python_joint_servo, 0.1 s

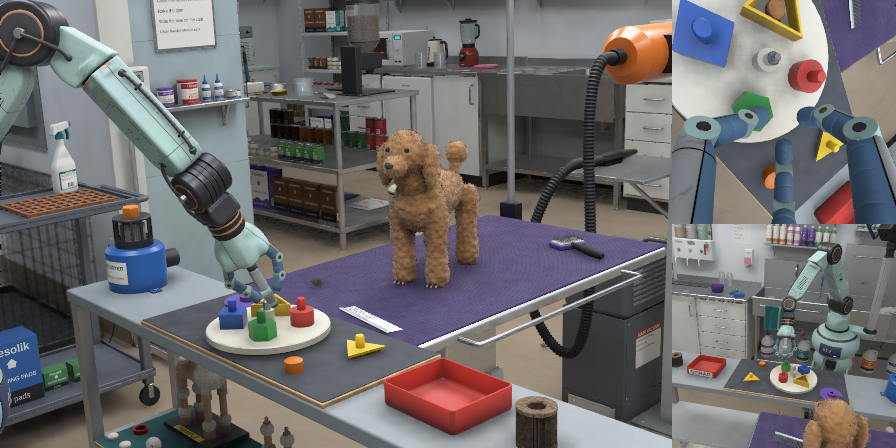R joints 23 23 111 55 28 -32, 520 -133 110, 45 18 -88, 73 -64 24, 31, tips 0 -24 146, 19 11 146, -21 12 147. Torso joints 285. Base. Camera 40 -1560 597, 39 89 -24, 91 -41 -5
arm.servo_j([0.403, 0.408, 1.944, 0.964, 0.485, -0.562])
arm.gripper.move(0.031)
arm.move_thumb(0.000, -0.024, 0.146)
arm.move_index(0.019, 0.011, 0.146)
arm.move_middle(-0.021, 0.012, 0.147)
torso.move(0.285)
base.move(0.000, 0.000, 0.000)

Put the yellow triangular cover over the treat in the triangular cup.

arm.servo_j([0.446, 0.467, 1.787, 0.846, 0.550, -0.407])
arm.gripper.move(0.032)
arm.move_index(0.020, 0.011, 0.146)
